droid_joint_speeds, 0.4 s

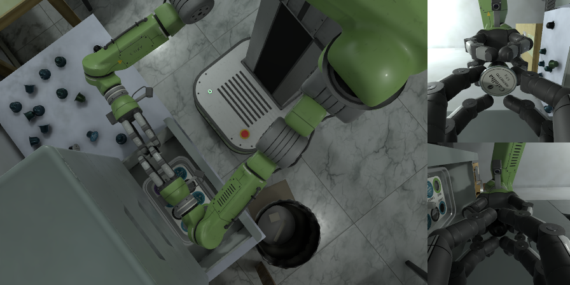R joints 6 -28 68 42 126 -111 -62, 455 15 219, 8 100 0, -1 0 100, 0, tips 19 -9 146, 18 6 146, -18 7 146, -18 -7 147. L joints 12 -15 72 19 133 -129 -61, 475 31 219, -2 -100 0, 5 0 -100, 22, tips 19 18 146, 18 -20 146, -18 -13 145, -18 14 144. Torso joints 720. Base. Camera 371 177 1230, -5 -6 -100, -78 63 0

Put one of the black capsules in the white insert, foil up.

[0.01, 0.00, 0.00, 0.00, 0.01, -0.01, 0.01, 0.86, 0.000, -0.009, 0.000, 0.000, 0.013, 0.000, 0.000, 0.013, 0.002, 0.000, -0.013, 0.000, 0.00, 0.01, 0.00, 0.00, 0.00, -0.01, 0.01, 0.95, 0.000, 0.000, 0.000, 0.000, 0.000, 0.000, 0.000, 0.000, 0.000, 0.000, 0.000, 0.000, 0.000, 0.000, 0.000, 0.000]
